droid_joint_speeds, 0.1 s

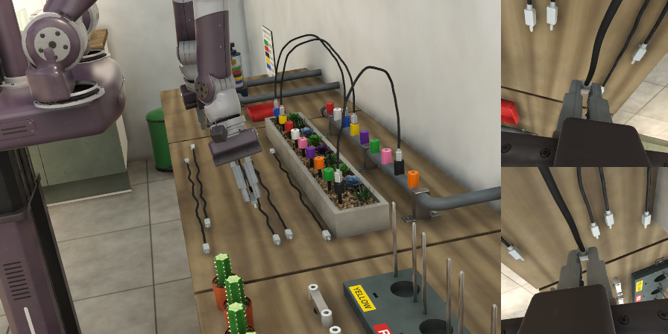R joints 0 41 29 116 -126 24 45, 369 -264 97, 15 -33 -93, 98 -11 19, 11. L joints -7 29 45 108 -99 20 19, 338 232 103, 6 33 -94, -100 -5 -8, 11. Torso joints 833. Base. Camera 226 -1335 589, 13 92 -37, 98 -18 -12

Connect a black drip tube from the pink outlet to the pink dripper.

[0.09, -0.15, 0.07, -0.09, -0.25, -0.19, 0.24, 1.00, 0.17, -0.19, 0.04, 0.03, -0.16, -0.20, 0.01, 1.00, 0.000, 0.000, 0.000, 0.00]
